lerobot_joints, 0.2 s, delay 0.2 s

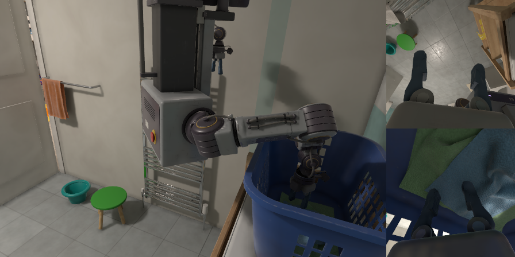R joints 111 32 41 96 51 -14 146, 406 -245 952, 0 0 -100, 8 -100 0, 35. L joints 162 8 -40 72 -77 -84 36, 353 369 1324, 0 0 -100, 0 -100 0, 72. Torso joints 579. Base. Camera -236 -743 1517, 36 85 -39, 93 -37 4
{"right_j1.pos": 111.2, "right_j2.pos": 32.5, "right_j3.pos": 41.0, "right_j4.pos": 95.8, "right_j5.pos": 51.3, "right_j6.pos": -14.3, "right_j7.pos": 145.9, "right_grip.pos": 49, "left_j1.pos": 161.6, "left_j2.pos": 8.2, "left_j3.pos": -40.4, "left_j4.pos": 72.2, "left_j5.pos": -76.6, "left_j6.pos": -84.0, "left_j7.pos": 35.8, "left_grip.pos": 100, "t1.pos": 578.5, "forward.pos": 0.0, "left.pos": 0.0, "turn_left.pos": 0.0}

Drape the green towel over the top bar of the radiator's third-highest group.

{"right_j1.pos": 111.1, "right_j2.pos": 26.5, "right_j3.pos": 38.1, "right_j4.pos": 88.4, "right_j5.pos": 48.3, "right_j6.pos": -20.0, "right_j7.pos": 127.6, "right_grip.pos": 49, "left_j1.pos": 161.7, "left_j2.pos": 8.2, "left_j3.pos": -40.4, "left_j4.pos": 72.2, "left_j5.pos": -76.6, "left_j6.pos": -84.1, "left_j7.pos": 35.8, "left_grip.pos": 100, "t1.pos": 578.5, "forward.pos": -0.1, "left.pos": 0.2, "turn_left.pos": 0.0}
